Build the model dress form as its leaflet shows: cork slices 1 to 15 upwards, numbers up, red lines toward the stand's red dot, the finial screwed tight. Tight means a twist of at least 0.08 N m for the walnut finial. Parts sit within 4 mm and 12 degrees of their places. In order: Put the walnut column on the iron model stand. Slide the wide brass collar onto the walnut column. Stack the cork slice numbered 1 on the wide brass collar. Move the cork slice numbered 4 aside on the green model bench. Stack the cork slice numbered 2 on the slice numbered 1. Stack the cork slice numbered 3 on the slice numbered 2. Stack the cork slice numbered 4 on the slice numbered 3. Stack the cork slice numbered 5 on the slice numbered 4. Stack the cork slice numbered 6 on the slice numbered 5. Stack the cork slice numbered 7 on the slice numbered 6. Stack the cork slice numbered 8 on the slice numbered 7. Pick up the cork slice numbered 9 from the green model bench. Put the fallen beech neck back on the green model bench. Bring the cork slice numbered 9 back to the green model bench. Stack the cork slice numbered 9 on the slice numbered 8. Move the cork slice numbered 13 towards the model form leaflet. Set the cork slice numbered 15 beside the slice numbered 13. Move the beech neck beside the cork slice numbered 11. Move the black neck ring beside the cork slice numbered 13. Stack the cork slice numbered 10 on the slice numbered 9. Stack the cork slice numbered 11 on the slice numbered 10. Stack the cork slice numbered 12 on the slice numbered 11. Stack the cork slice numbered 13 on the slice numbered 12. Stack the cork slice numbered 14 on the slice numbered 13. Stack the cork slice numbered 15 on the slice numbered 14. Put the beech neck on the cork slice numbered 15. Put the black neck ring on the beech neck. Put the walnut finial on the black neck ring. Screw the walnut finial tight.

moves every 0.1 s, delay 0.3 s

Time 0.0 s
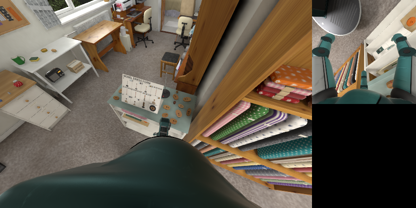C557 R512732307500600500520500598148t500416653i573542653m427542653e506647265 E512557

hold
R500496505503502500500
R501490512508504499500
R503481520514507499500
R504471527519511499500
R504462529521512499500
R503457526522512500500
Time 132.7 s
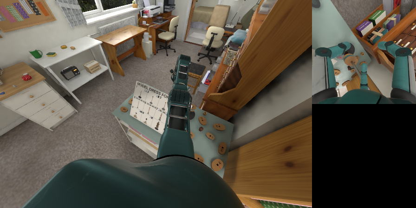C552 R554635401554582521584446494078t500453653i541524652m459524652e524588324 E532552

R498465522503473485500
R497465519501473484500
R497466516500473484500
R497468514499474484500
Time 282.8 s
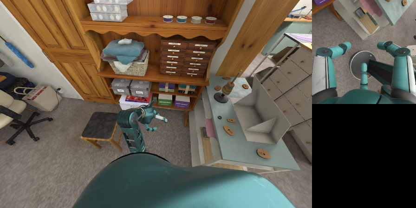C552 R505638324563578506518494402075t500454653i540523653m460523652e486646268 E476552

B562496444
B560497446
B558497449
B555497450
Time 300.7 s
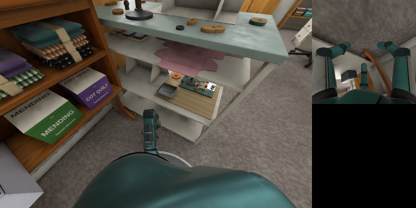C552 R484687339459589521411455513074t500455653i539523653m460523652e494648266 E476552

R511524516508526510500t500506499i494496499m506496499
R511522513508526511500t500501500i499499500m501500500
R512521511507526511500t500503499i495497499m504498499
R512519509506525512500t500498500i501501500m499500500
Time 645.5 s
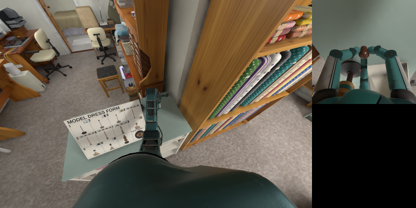C552 R499673377500600500471500404022t500480652i517510652m484509652e495633296 E476552

R500473499e500479501
R499476500e500479501
R499481500e500480500
R500482500e500480499
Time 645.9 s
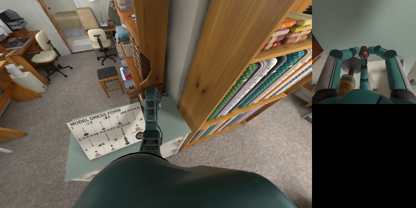C552 R499672377500600500471500404022t500480652i517510652m484509652e495633296 E476552

R500481500e500480499
R500480500e500480500
R500480500e500480500
R500479500e500480500
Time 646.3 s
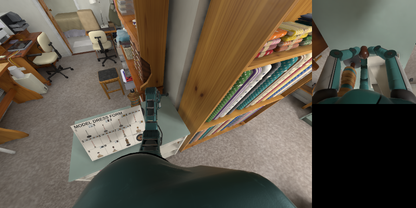C552 R499672377500600500471500404022t500480652i517510652m484509652e495632296 E476552

R500480500e500480500
R500481500e500480499
R500481500e500480499
R500484500e500481498
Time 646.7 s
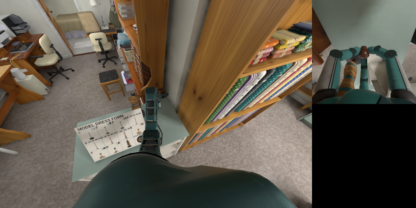C552 R499672377500600500471500404022t500480652i517510652m484509652e495632297 E476552

R500491500e500486498
hold
hold
hold
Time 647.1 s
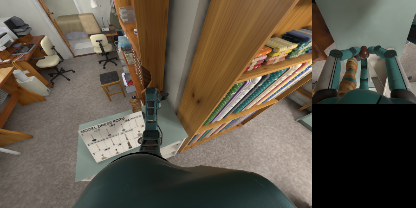C552 R499672377500600500471500404022t500480652i517510652m484509652e495633296 E476552

hold
R492491500500499499500
R483482500
R474472500500499499500
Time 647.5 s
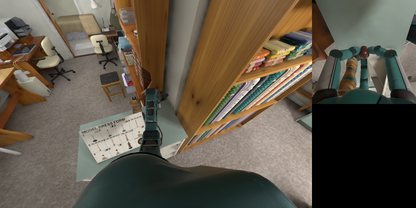C552 R499674377500600500471500404022t500480652i517510652m484509652e495633296 E476552

R468464500500498498500
R467459499499498498500
R467458499498498498500
R466459500497499498500
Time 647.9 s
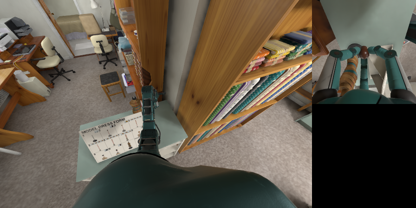C552 R492667377501600500472500404022t500480652i517510652m484509652e491631298 E476552

R463463501
R458471502499501501500
R455479503500502502500
R460488504501502503500
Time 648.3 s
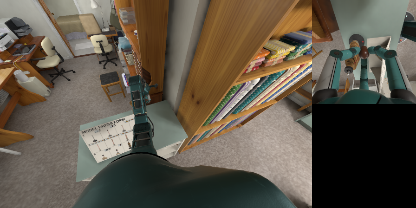C552 R478649377504600498475500403022t500480652i517510652m484509652e483624304 E476552

R469495505501502503500i489492494m512492494
R482499505501501503500i489492494m512492494
R493500506i489492494m512492494
R499501504i489492494
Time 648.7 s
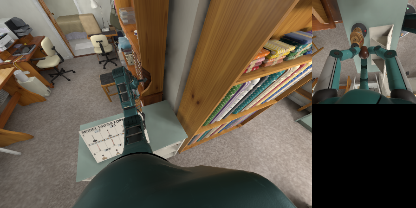C552 R460640378502600498472499404022t500480652i517510652m484509652e473616308 E476552

R500500502i489492494
Ri489492494
Ri489492494
Ri489492494
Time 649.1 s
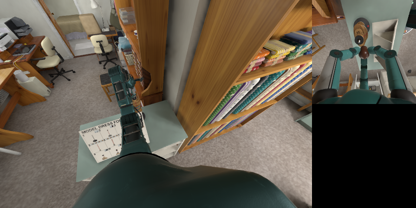C552 R455640380499600499472499404022t500480652i517510652m484510652e471614309 E476552

Ri489492494
Ri489492494
Ri489492494
R501500501i489492494
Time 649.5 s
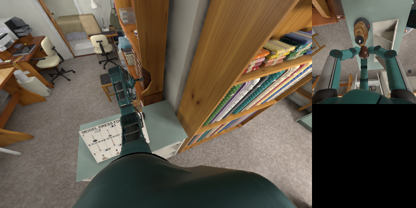C552 R455640380499600499472499404022t500480652i517510652m484510652e471614310 E476552

R503501505i489492494m512492494
R506501509500501500500i489492494m512492494
R506503510i489492494m512492494
R506504508i489492494m512492494
R504503505i489492494m512492494
R501501502i489492494m512492494
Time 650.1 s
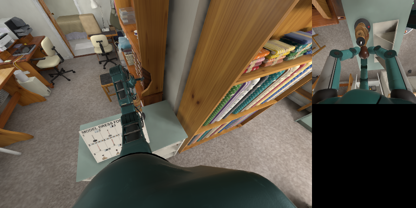C552 R457640382499600499471499404022t500480652i517510652m483510652e472613311 E476552

R500502501i489492494m512492494
R500505500i489492494m512492494
R500508500i489492494m512492494
R500509500i489492494m512492494
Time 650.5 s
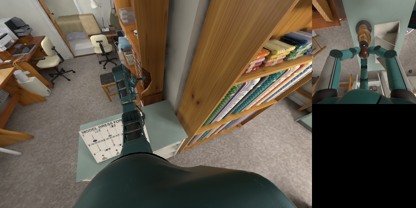C552 R458641384499600499471499404022t500480652i517510652m483510652e472612311 E476552

R500508500i489492494m512492494
R500506500i489492494m512492494
R500503500i489492494m512492494
Ri489492494m512492494
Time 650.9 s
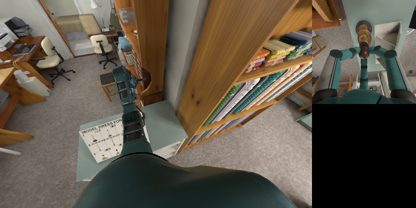C552 R458644385499600499471499404022t500480652i517510652m483510652e473613311 E476552

Ri489492494m512492493
Ri489492494m512492493
Ri489492494m512492493
Ri489491494m512492494
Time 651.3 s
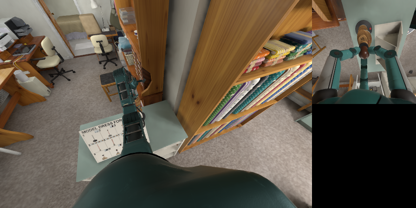C552 R458646384499600499471499404022t500481652i517510652m483510652e473614311 E476552

R501500500500503500500i489491494m512492494
R501500500500519501500i489491494m512492494
R501500500500537501500i489492494m512492494
R501500500500546500500i489492494m512492493
R500500500499547499500i489492494m512491493
R500500500499547499500i489492494m512491493
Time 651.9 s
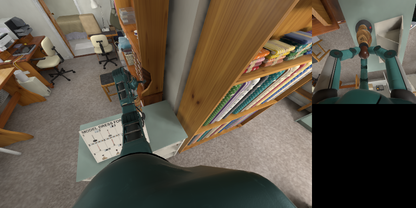C552 R458646384498600499453499412022t500481652i517510652m483510652e472613311 E476552

R501500500500543500500t500506498i492494496m509494496
R501500500501528500500t500502499i497498499m503498499
Rt500499500i501500500m499500500
Rt500499500m499501500
